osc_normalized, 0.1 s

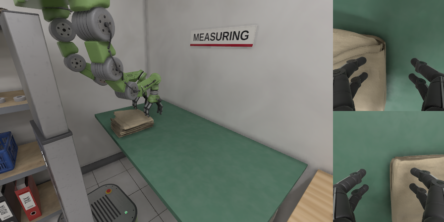R 504 -44 92, -7 1 -100, -98 17 7, 90, tips 19 -53 147, 18 53 147, -18 54 147, -18 -53 146. L 536 146 91, -6 1 -100, 98 -16 -7, 90, tips 18 53 147, 18 -53 147, -18 -53 147, -18 53 146. Base. Camera -216 -860 566, 67 63 -39, 69 -72 1

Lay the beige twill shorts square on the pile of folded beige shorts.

[-0.009, -0.008, 0.015, 0.000, 0.000, 0.000, -0.67, 0.000, -0.031, 0.000, 0.000, 0.037, 0.000, 0.000, 0.037, 0.000, 0.000, -0.038, 0.000, -0.006, 0.006, 0.022, -0.009, -0.014, 0.000, -0.67, 0.000, 0.038, 0.006, 0.000, -0.031, 0.000, 0.000, -0.038, 0.006, 0.000, 0.038, 0.000, 0.000, 0.000, 0.000]
